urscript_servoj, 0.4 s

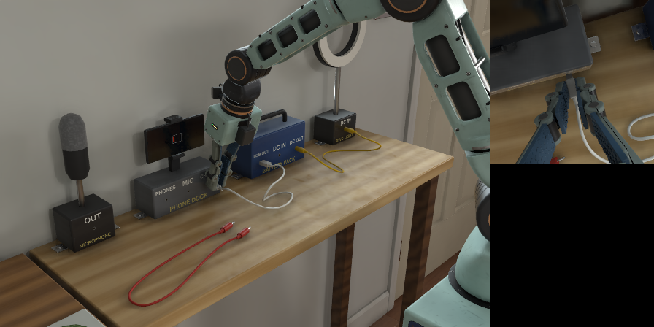R joints -27 24 -18 101 6 37 8, 595 104 54, 34 0 -94, -1 -100 -1, 12. Torso joints 249. Base. Camera -254 838 575, 66 -64 -40, -70 -72 -1
servoj([-0.4706, 0.4109, -0.3193, 1.7626, 0.1030, 0.6461, 0.1358])
rq_move(233)
set_torso([0.249])
set_base([0.000, 0.000, 0.0000])

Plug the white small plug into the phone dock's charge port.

servoj([-0.4538, 0.4420, -0.3124, 1.7148, 0.1134, 0.6631, 0.1239])
rq_move(242)
